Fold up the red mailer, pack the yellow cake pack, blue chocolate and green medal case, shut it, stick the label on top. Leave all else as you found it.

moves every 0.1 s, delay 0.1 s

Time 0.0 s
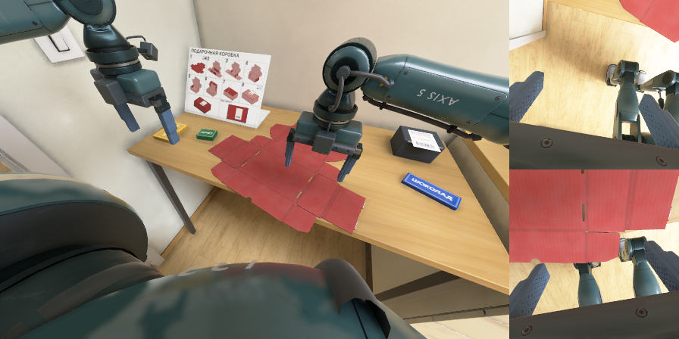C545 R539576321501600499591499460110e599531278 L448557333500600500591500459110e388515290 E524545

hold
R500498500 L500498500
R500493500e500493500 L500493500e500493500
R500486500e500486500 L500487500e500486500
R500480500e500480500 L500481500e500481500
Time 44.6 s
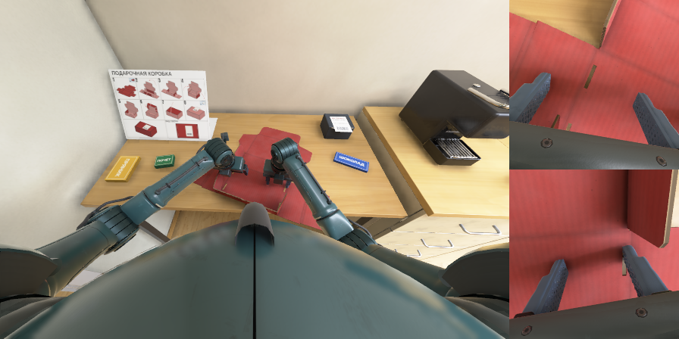C552 R527645345502599513598500481064e562609275 L482640358508592539598500481096e425599285 E500552

R504512523501488500500
R503512521501489500500
R502512514501493500500
hold
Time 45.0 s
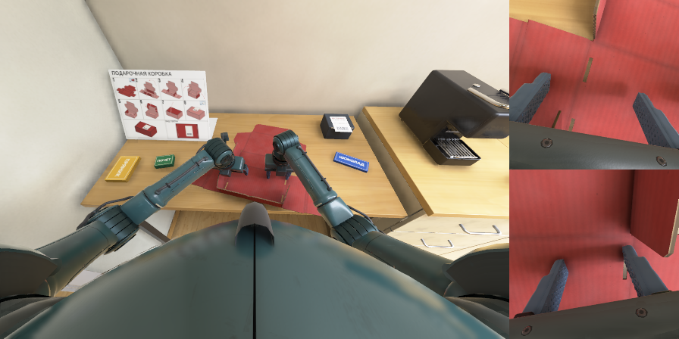C552 R527645353500599512600500496064e562605282 L482640358508592539598500481096e425599285 E500552

hold
hold
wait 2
L500502503
hold
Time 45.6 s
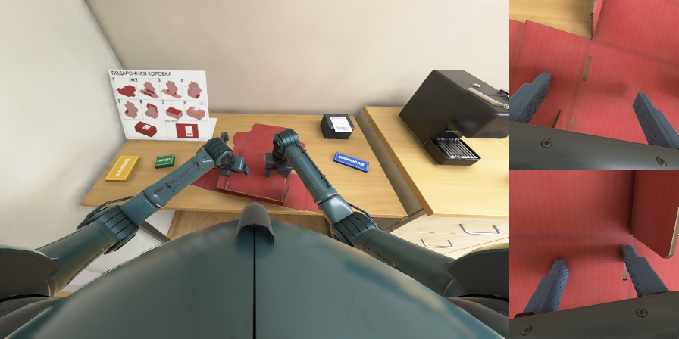C552 R527645354500599513600500498064e562604283 L482640358508592539598500481096e425599285 E500552

hold
hold
L499501486499503500500
L498502472499505500500
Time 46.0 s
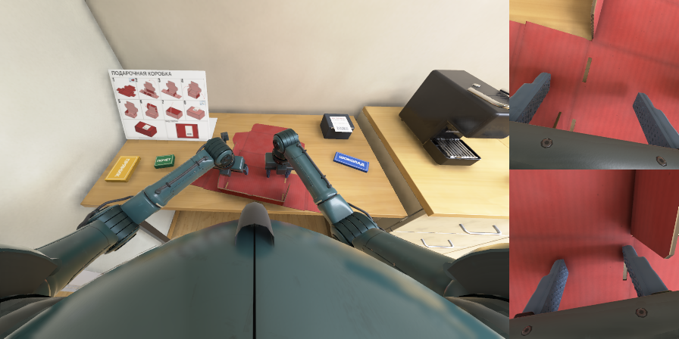C552 R527645354500599513600500498064e562604283 L482640358508592539598500480096e425599285 E500552

R502512502 L498507479500504500500
L500510496
L502511507
L503510510
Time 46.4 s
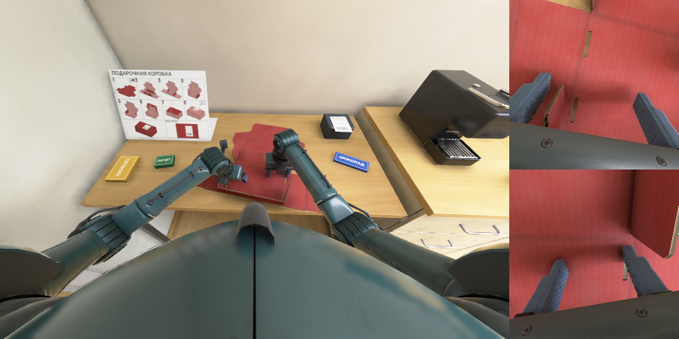C552 R527645354500599513600500498064e562604283 L481642351510592539597500476096e421600280 E500552

L503507512
R502511502 L503509511
R502505502 L502513507
R502496502501499500486 L501517502499500500500
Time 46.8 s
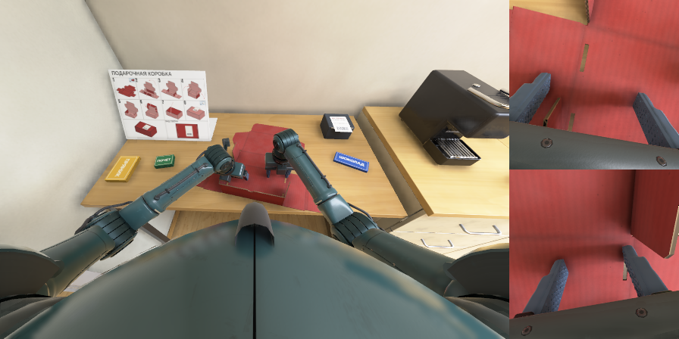C552 R527645354500599513600500498064e562604282 L482644355510592538597500476096e423600282 E500552

R501478498 L500516499
R499459496501499500460
R500451501505500499460
R503453511510501498460
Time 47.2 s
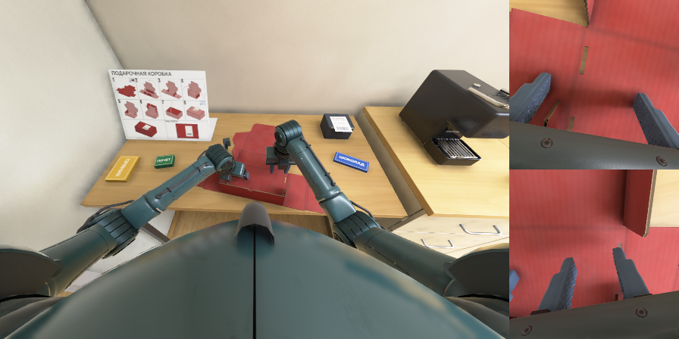C552 R527634353500599515600500499038e563604283 L482645356509592538597501476095e424600283 E500552

R509467526513503501466
R515484540513505504500
R519496547509507508500
R520501549505508510500
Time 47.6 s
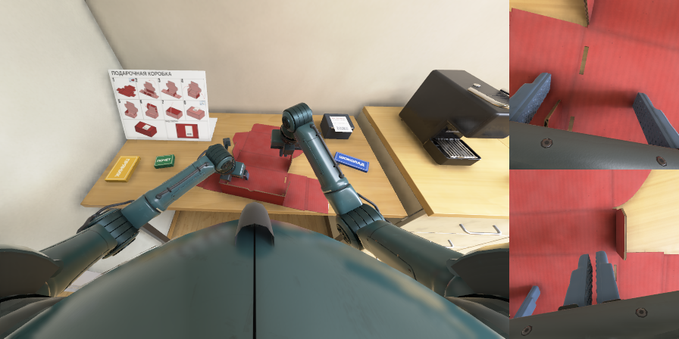C552 R532622365498595532600504494002e565601287 L482644356509592538597501476095e424600283 E500552

R519509546501507510500
R519518540499507511500
R516532524499508511500
R512542508501508509500
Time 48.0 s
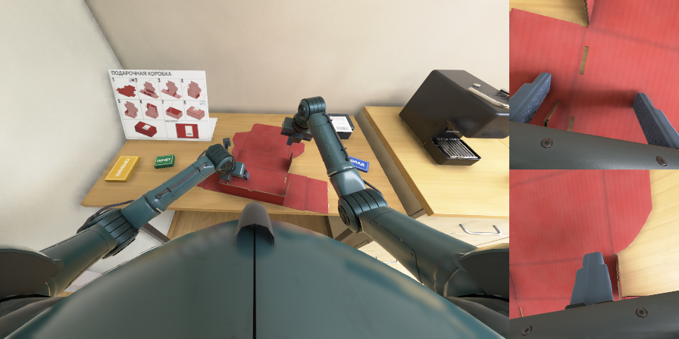C552 R540626382487593535597520483000e566595293 L482644356509592538597501476095e424600283 E500552

R506532500501505505500
hold
hold
hold
R504507497 L500517499500500500500
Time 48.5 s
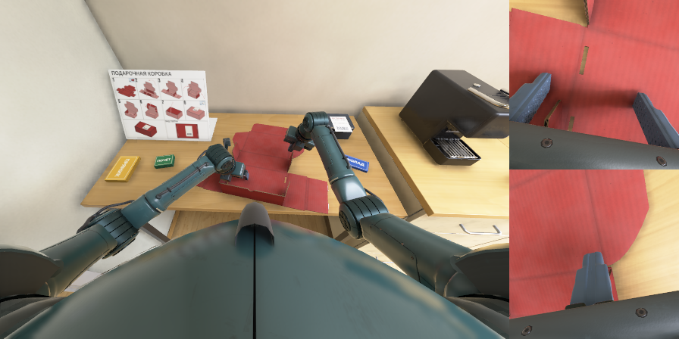C552 R542636383483592536594526478000e567597291 L482645356509592538597501476095e424600283 E500552

R506511494 L500519499
R505509494 L500521499501500501500
R500503496 L501522499501500502500
R498496494500498500500
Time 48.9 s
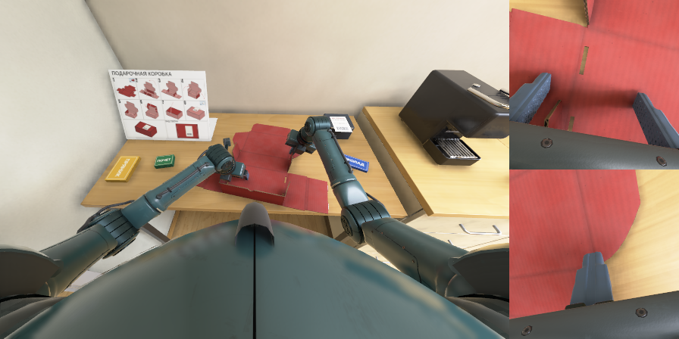C552 R544638381484592536594526478000e568599288 L482645356509592538597501475095e424600283 E500552

R497490492502496499500
R497488491503495498500
R497488490502495498500
R496488488502495498500
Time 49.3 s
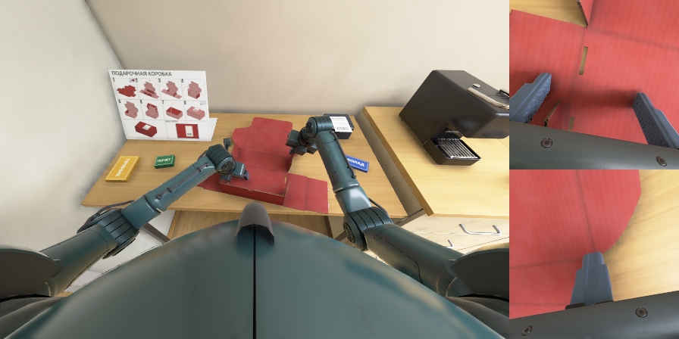C552 R543634377483591539595525483000e569602285 L482645356509592538597501475095e424600283 E500552

R495489488502495497500e508505492
R494493485502495496500e507505491
R494496485501495496500 L500523499500499502500
R495501489
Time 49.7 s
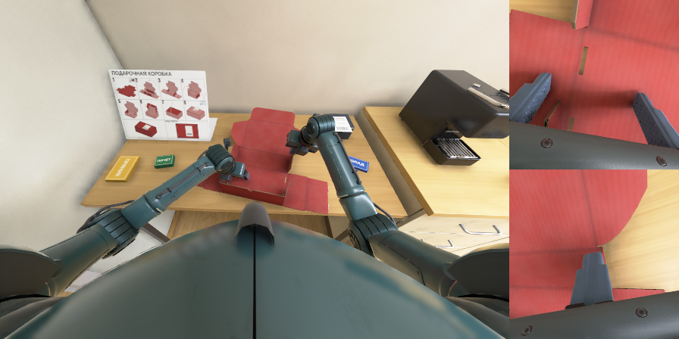C552 R542628372485589543597521491000e572604282 L482645356509592538597501475095e424600283 E500552

hold
hold
R499506499
R498506498498499500500
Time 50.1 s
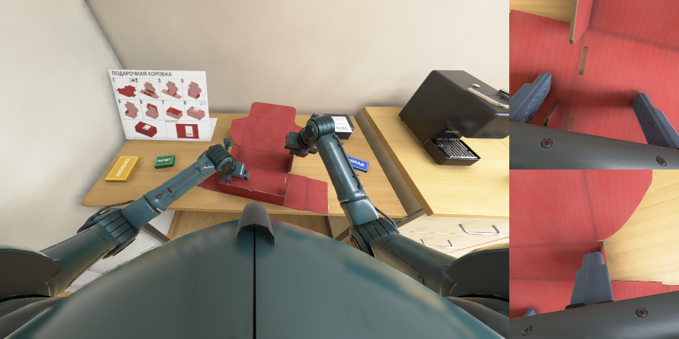C552 R541626369485589543598519493000e573605280 L482645356509592538597501475095e424600283 E500552

R496504491499498498500
R494503484500498496500
R493505480500497495500
R493508479499497495500
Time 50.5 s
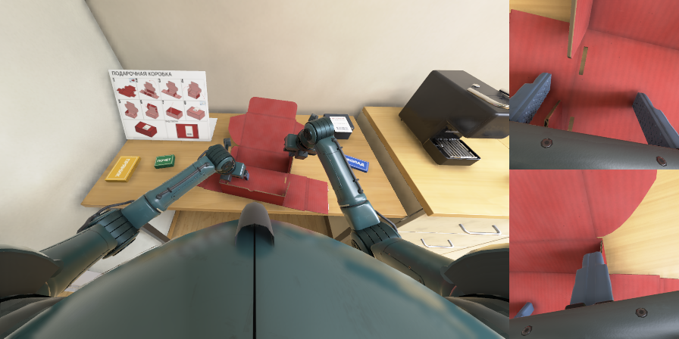C552 R539625365488588546599515496000e573606278 L482645356509592538597501475095e424600283 E500552

R492511479499497495500
R492514480499497494500
R493517481499498494500
R494519483499499494500 L499521499500499502487
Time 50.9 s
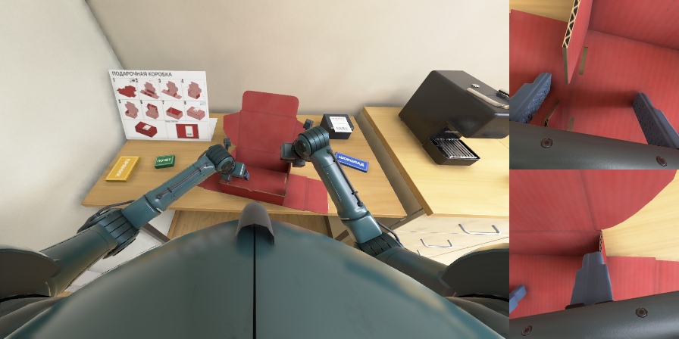C552 R537625357494587548600507500000e574609273 L482645356509592538597501475095e425600283 E500552

R496518490 L496516500500499500500
L491510502499499499474
L488509502
L490509502
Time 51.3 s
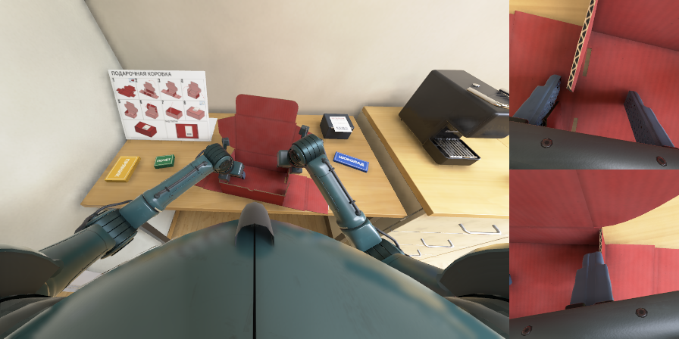C552 R535626352498587549600503500000e574610269 L481644356510592538597500475070e423600283 E500552

L492509501
hold
hold
hold
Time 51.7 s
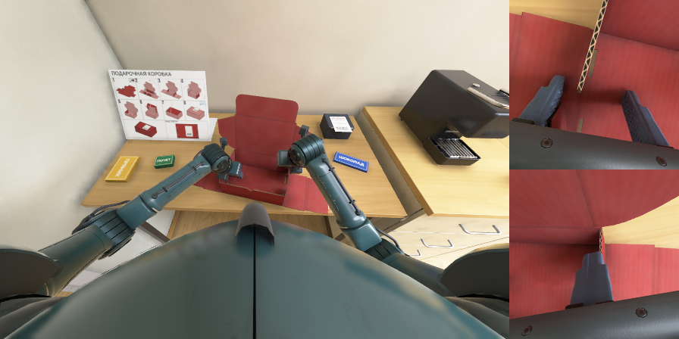C552 R535626352498587549600503500000e574610270 L480644357510592538597500475067e422600282 E500552

R499515500498499499500 L491509502499500500486
R498516498 L487508502499500500473
R499516499
L494508501
R501514503499500500500
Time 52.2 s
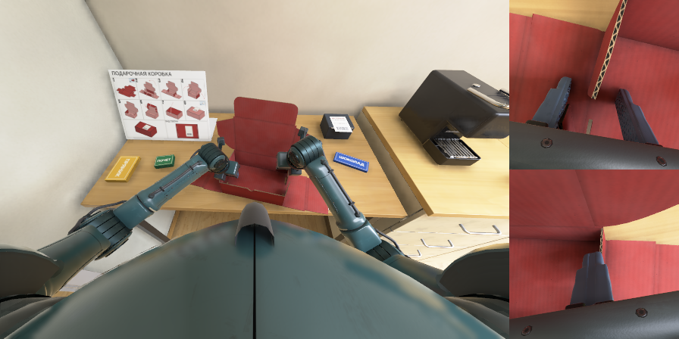C552 R534627351498588548600502501000e574611269 L477644357509592538597501475048e421599282 E500552

L499508500500500499486
hold
hold
hold
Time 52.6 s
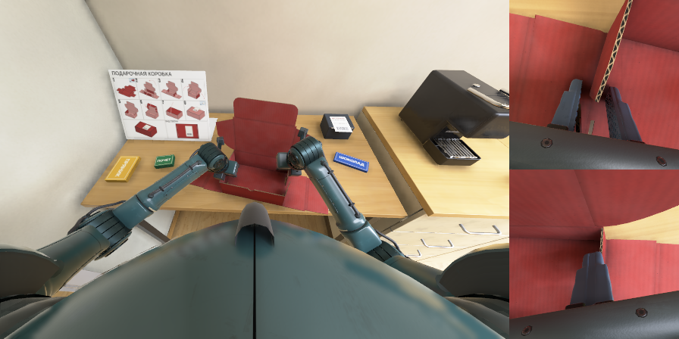C552 R534627351498587548600502501000e574611268 L477644357509592538597501475028e421599282 E500552

L499508499499500500486
hold
hold
hold
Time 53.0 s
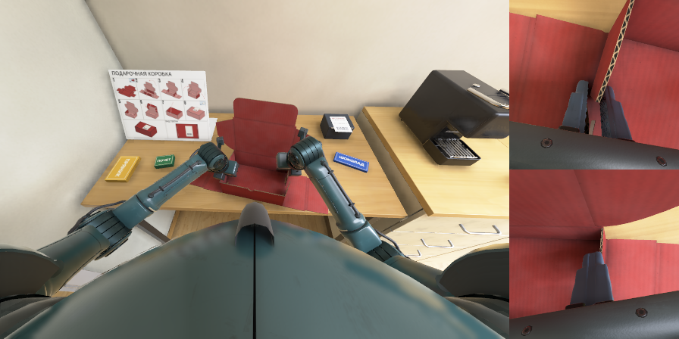C552 R534627351498587548600502501000e574611268 L476644357509592538597501476015e421599282 E500552

L500508499500501499485
hold
L499509500499500500500
L498508500
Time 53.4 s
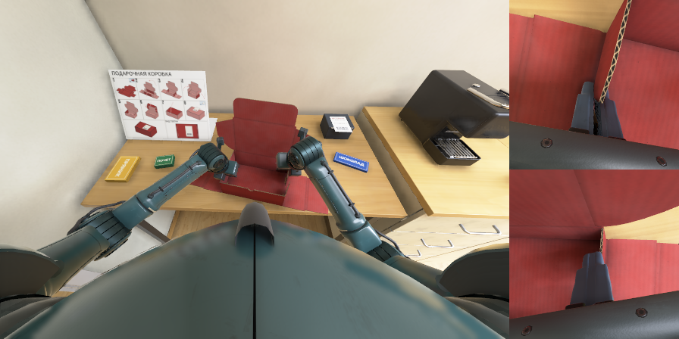C552 R534627351498587548600502501000e574611268 L477644357509592538597500475003e421599282 E500552

hold
hold
R502511504
R502501504
R505492500
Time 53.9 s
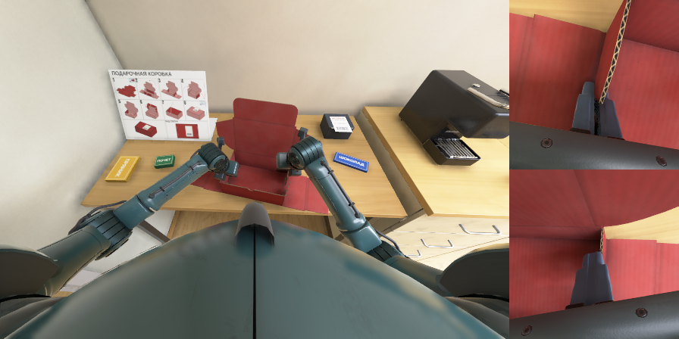C552 R534627350498588548600502501000e574611268 L477644357509592538597501476003e421599282 E500552

R519491486498503499500
R535497469495506499500
R548507464492508499500
R553515469491510499500
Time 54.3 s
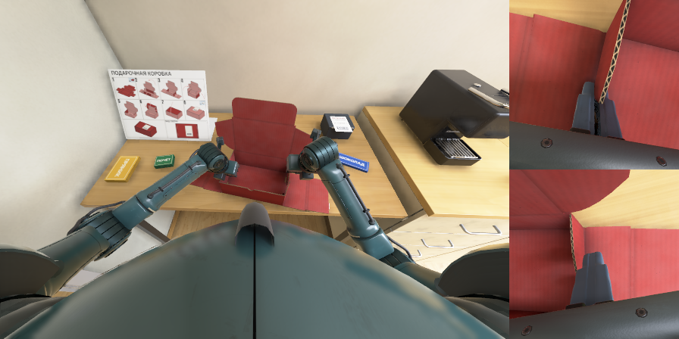C552 R544624341501590543600501496000e578611265 L477644357510592538597500476003e420599281 E500552

R553524476490511498500
R551531481490511498500
R550537485491511499500
R544538489492509499500
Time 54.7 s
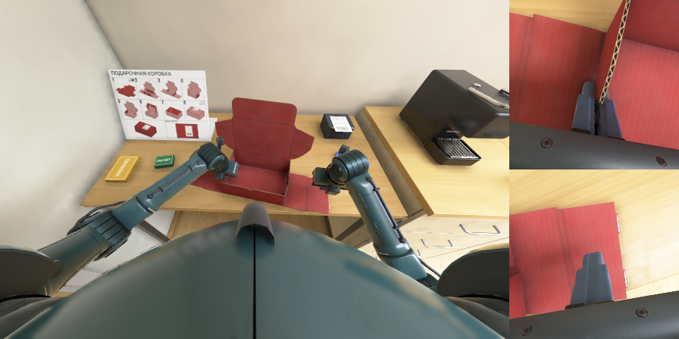C552 R567635331509595530598497480000e588611253 L477644357510592538597500476003e420599281 E500552

R528531494495505499500
R510521498498502499500
R501511500
hold
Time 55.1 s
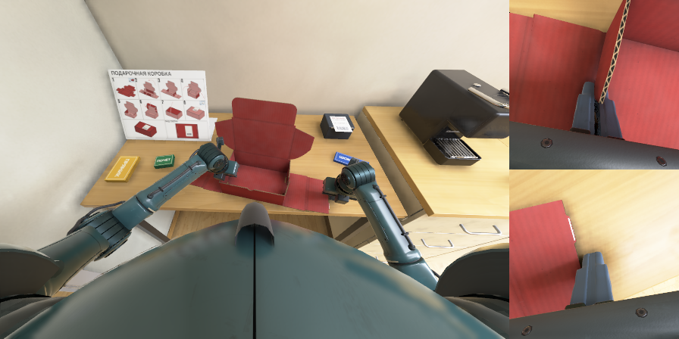C552 R577646329511597524596495474000e592611247 L477644357510592538597500476003e420599281 E500552

hold
R493504504 L498510500
R488502507500499500500 L498511500
R487500508
R492497505500499501500
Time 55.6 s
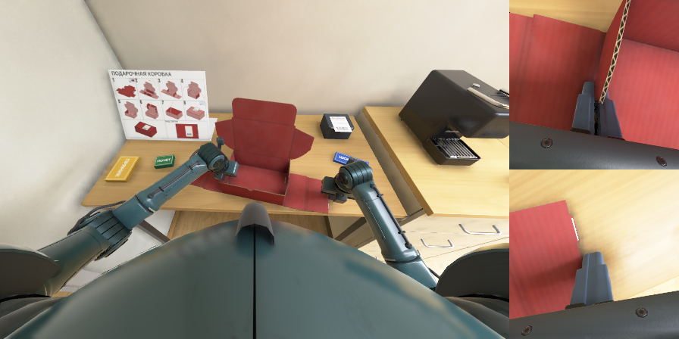C552 R575646330512597523596495474000e591611249 L477644357509592538597500476003e420599282 E500552

R493493504502498506500
R493490503503496512500
R492489503504496515500
R492489503504496515500
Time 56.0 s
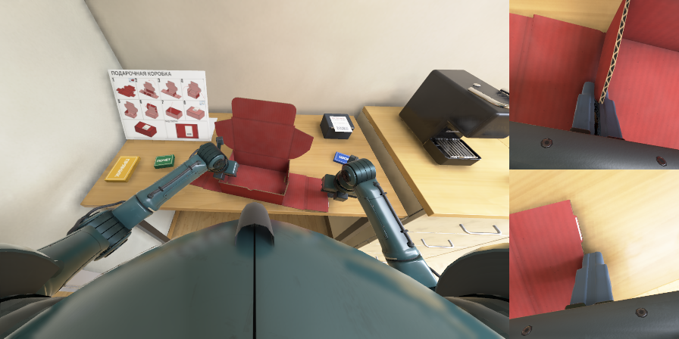C552 R574643331504597525597502477000e591611248 L476644357509592539597501476003e420599281 E500552

R490489504504495514500
R489489504504495514500
R488489504504496515500
R487490504503496514512
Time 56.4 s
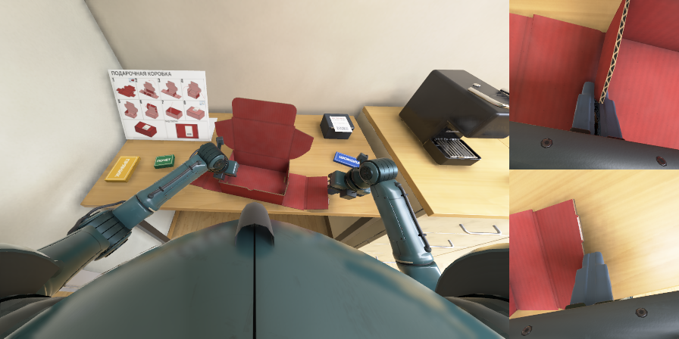C552 R572639332484594530596522482000e593611245 L476644357509592539597501476003e420599282 E500552

R484493505503496512500
R481496506502497509524
R477498506501498506500
R480496507500499502520
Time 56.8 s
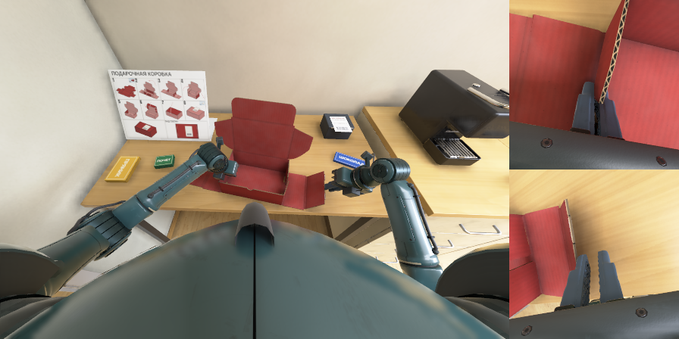C552 R568635333468589532592538487016e591611245 L476644358509592539597501476003e420599282 E500552

R483492506500499501500
R485491505501498502516
R485490506501498504500
R484488506501499505516
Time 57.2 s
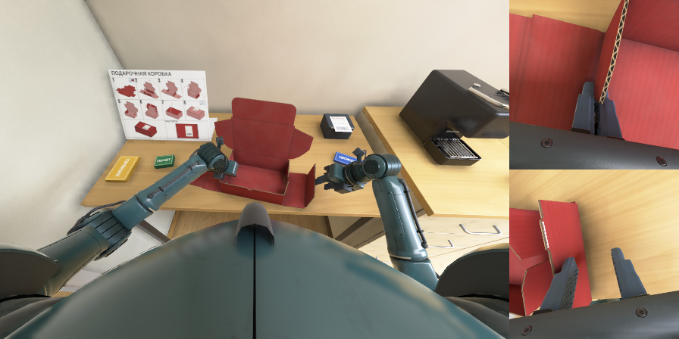C552 R561632335465588533591540489044e589612248 L476644357509592539597501476003e420599281 E500552

R480486507501499506500
R472485509502498507500
R462489513502497509500
R454495516501497511500
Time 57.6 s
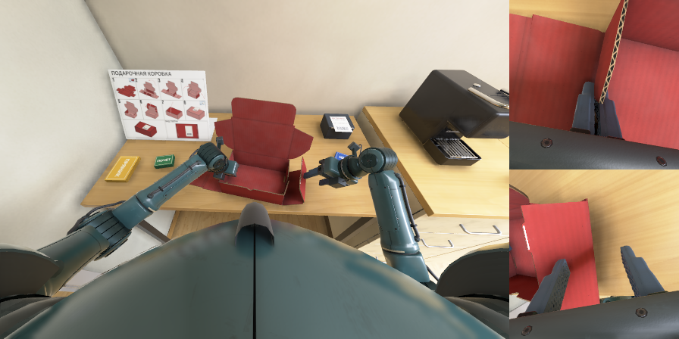C552 R553626337457584533587548491060e585613252 L476644357509592539597501476003e420599281 E500552

R458501515501498510500
R467505511501499506500
R474507508
R478508507500501499503
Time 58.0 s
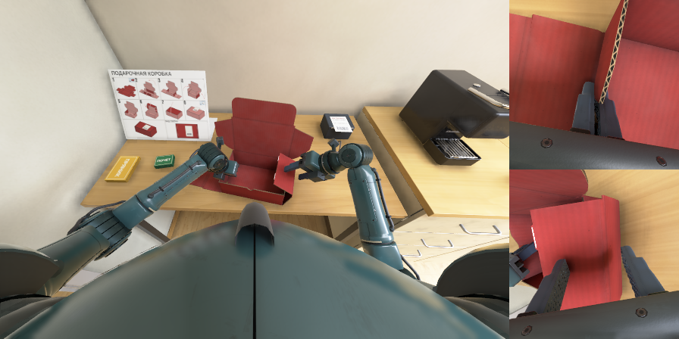C552 R536625342445577533581559496060e577614257 L476644357509592539597501476003e421599282 E500552

R484508505499501497500 L500511498
R490509503498501495500
R493512502497502491500
R495514501497503486494
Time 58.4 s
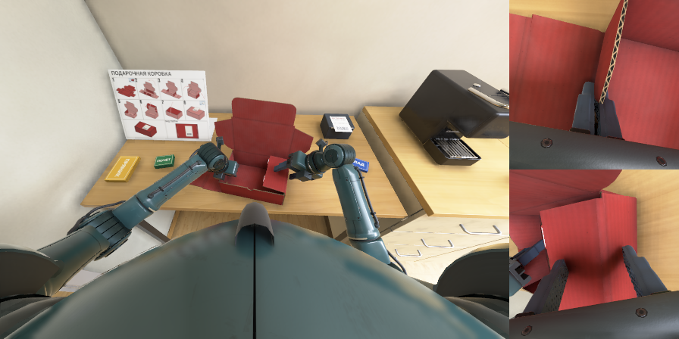C552 R529628344448579533582556494063e573614259 L476644357509592539597501476003e420599281 E500552

R498516500497504483500
R500517499497505482485
R502516499498505481500
R504515499500505481473
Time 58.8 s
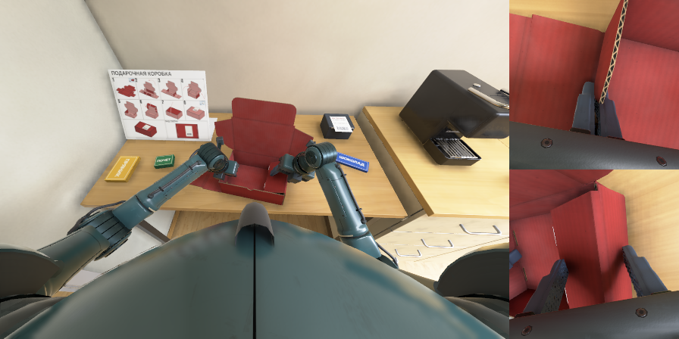C552 R528634344469590532592536487064e570613262 L476644357509592539597501476003e420599281 E500552

R505513499502505483500
R504514499502504485490
R504513498502504488490
R506510498502503490474
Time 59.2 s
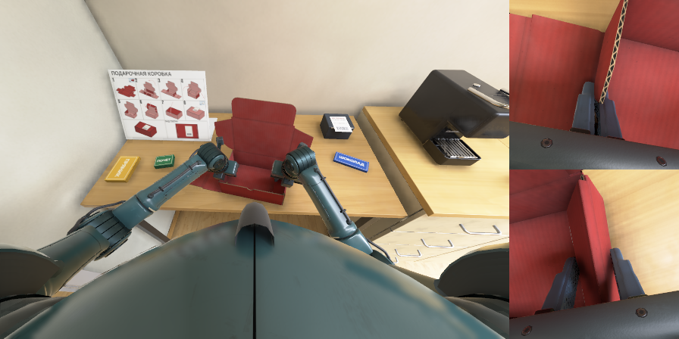C552 R530639343496594535597512481037e569613264 L476644357509592539597501476003e420599282 E500552

R507506498503503492500
R507503499503502494490
R505502502505501496490
R504503504507500497491
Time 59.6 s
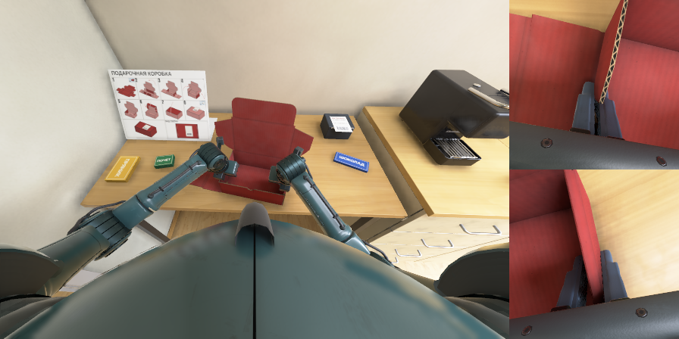C552 R532641342509592539597501477017e569614262 L476644357509592539597501476003e421599281 E500552

R503508504
R502514503502501499500
R501519503
R500522502
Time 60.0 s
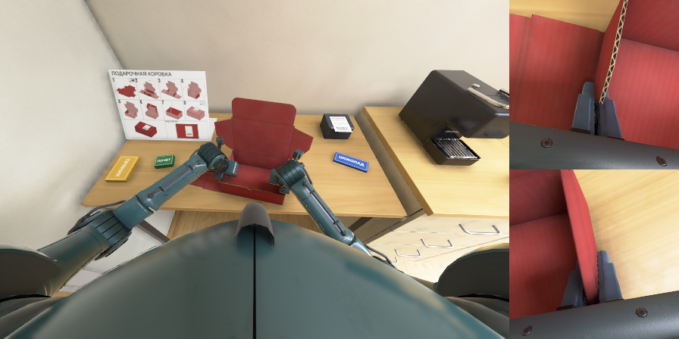C552 R533642343511588546597500477010e570614260 L476645358509592539597501476003e421599282 E500552

R500522502499500500497
R500521502499500500505
hold
hold
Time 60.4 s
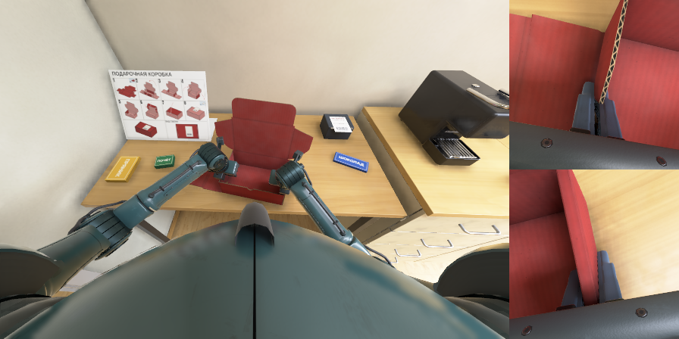C552 R533643343511589545597500476010e570614261 L476645358509592539597501476003e421599282 E500552

hold
hold
hold
R499516503 L500505498499501499513
